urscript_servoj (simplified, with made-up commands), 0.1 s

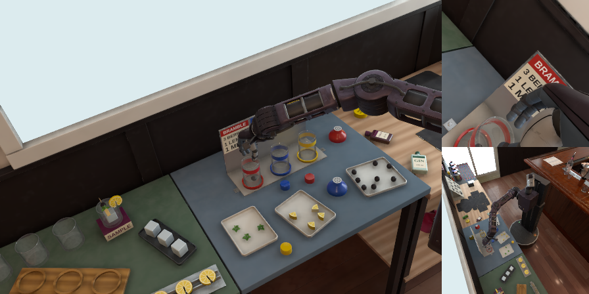R joints 94 0 -116 51 -107 55 -109, 670 27 121, 0 0 -100, 99 -13 0, 26, tips 13 20 104, 20 59 106, 5 59 105, -8 34 55, -18 33 49. Torso joints 551. Base. Camera -58 633 966, 63 -44 -64, -66 -74 -14
servoj([1.6410, 0.0057, -2.0289, 0.8957, -1.8602, 0.9590, -1.8986])
rq_move(173)
set_thumb([0.013, 0.020, 0.104])
set_index([0.020, 0.059, 0.106])
set_middle([0.005, 0.059, 0.105])
set_ring([-0.008, 0.034, 0.055])
set_little([-0.018, 0.033, 0.049])
set_torso([0.551])
set_base([0.000, 0.000, 0.0000])

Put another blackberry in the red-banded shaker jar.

servoj([1.7114, 0.1449, -2.0370, 1.0961, -1.8820, 0.9607, -1.8630])
set_ring([-0.008, 0.033, 0.055])
set_base([0.000, 0.000, 0.0001])
